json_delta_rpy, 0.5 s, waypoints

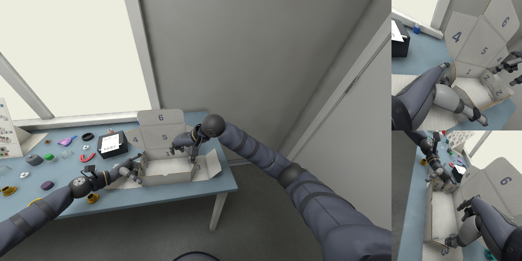R 484 11 112, 1 5 -100, 51 86 5, 53, tips 15 0 124, 15 93 125, 7 44 75, -10 40 66, -22 39 59. L 487 183 34, -8 -92 -38, -100 8 1, 96, tips 48 26 114, 22 -138 103, 6 -45 74, -10 -40 66, -17 -42 98. Base. Camera 133 -9 551, 76 -8 -65, -10 -99 0

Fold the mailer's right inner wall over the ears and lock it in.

{"right": {"position": {"x": 1.4, "y": -35.3, "z": 0.0}, "rotation": {"roll": 3.0, "pitch": 2.7, "yaw": -20.5}, "grip": 0.56, "thumb": {"thumb_x": 0.1, "thumb_y": -0.4, "thumb_z": 0.2}, "index": {"index_x": -0.1, "index_y": 0.4, "index_z": 0.1}, "middle": {"middle_x": 0.0, "middle_y": 0.0, "middle_z": 0.1}, "ring": {"ring_x": -0.1, "ring_y": 0.1, "ring_z": -0.6}, "little": {"little_x": 0.1, "little_y": 0.1, "little_z": -0.2}}, "left": {"position": {"x": -0.1, "y": -1.5, "z": -6.6}, "rotation": {"roll": -0.2, "pitch": 0.6, "yaw": -0.3}, "thumb": {"thumb_x": 0.6, "thumb_y": 0.3, "thumb_z": -0.7}, "index": {"index_x": 0.5, "index_y": 1.1, "index_z": 1.1}, "middle": {"middle_x": 0.0, "middle_y": 0.0, "middle_z": 0.2}, "ring": {"ring_x": 0.0, "ring_y": -0.2, "ring_z": -0.6}, "little": {"little_x": -3.6, "little_y": -0.2, "little_z": 1.0}}}
